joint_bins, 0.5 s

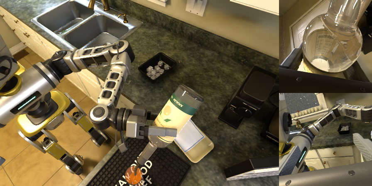R joints 62 36 -5 111 -46 84 -12, 308 -123 383, -23 97 -13, 97 22 -7, 110. L joints 108 35 -97 98 -164 95 -51, 618 246 322, 84 54 -3, -43 63 -65, 75. Torso joints 398. Camera 688 65 770, -40 39 -83, 76 65 -6

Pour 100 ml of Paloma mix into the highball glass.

128 128 128 128 128 128 128 255 128 128 128 128 128 128 128 149 128
